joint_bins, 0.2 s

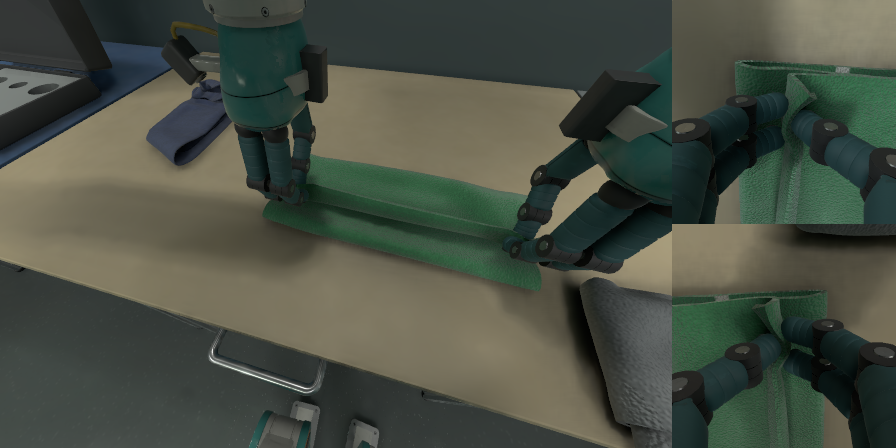R joints 71 53 -72 125 72 -86 -91, 335 -128 194, 0 -1 -100, -100 4 0, 0, tips 0 -10 145, 12 6 145, -12 6 146. L joints 69 49 -69 121 -109 89 83, 347 114 190, 0 1 -100, 100 -3 0, 2, tips 0 13 145, 12 -5 145, -12 -6 146. Torso joints 478. Base. Head 15 54. Camera 179 19 372, 57 15 -81, 26 -97 0

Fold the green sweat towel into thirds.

128 128 128 130 128 127 130 74 128 116 129 128 139 129 128 138 128 127 128 128 130 127 128 130 73 128 139 130 128 118 129 128 117 129 128 128 128 128 128 128
